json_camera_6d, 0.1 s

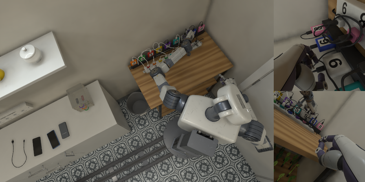R 697 -78 1419, -7 -25 97, -30 -92 -26, 0, tips 33 78 94, 28 110 122, 6 40 64, -10 37 59, -22 37 54. L 419 -500 1514, -35 -58 74, -87 49 -2, 16, tips 17 -26 107, 17 -70 107, 7 -44 73, -10 -40 66, -21 -39 59. Base. Camera 2256, -13 -31 -94
{"right": {"position": [0.697, -0.078, 1.419], "rotation": [-0.951, 0.307, 0.016, -0.301, -0.918, -0.260], "gripper": 0.000, "thumb": [0.033, 0.078, 0.094], "index": [0.028, 0.110, 0.122], "middle": [0.006, 0.040, 0.064], "ring": [-0.010, 0.037, 0.059], "little": [-0.022, 0.037, 0.054]}, "left": {"position": [0.419, -0.500, 1.514], "rotation": [0.351, 0.653, 0.671, -0.870, 0.493, -0.024], "gripper": 0.016, "thumb": [0.017, -0.026, 0.107], "index": [0.017, -0.070, 0.107], "middle": [0.007, -0.044, 0.073], "ring": [-0.010, -0.040, 0.066], "little": [-0.021, -0.039, 0.059]}, "base": [0.000, 0.000, 0.000]}

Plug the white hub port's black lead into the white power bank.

{"right": {"position": [0.697, -0.078, 1.420], "rotation": [-0.951, 0.307, 0.016, -0.301, -0.918, -0.260], "gripper": 0.000, "thumb": [0.033, 0.078, 0.094], "index": [0.028, 0.109, 0.122], "middle": [0.006, 0.040, 0.064], "ring": [-0.010, 0.038, 0.058], "little": [-0.022, 0.037, 0.054]}, "left": {"position": [0.428, -0.471, 1.481], "rotation": [0.351, 0.653, 0.672, -0.869, 0.493, -0.025], "gripper": 0.014, "thumb": [0.017, -0.026, 0.107], "index": [0.017, -0.068, 0.108], "middle": [0.007, -0.044, 0.074], "ring": [-0.010, -0.040, 0.065], "little": [-0.021, -0.039, 0.060]}, "base": [0.000, 0.000, 0.000]}
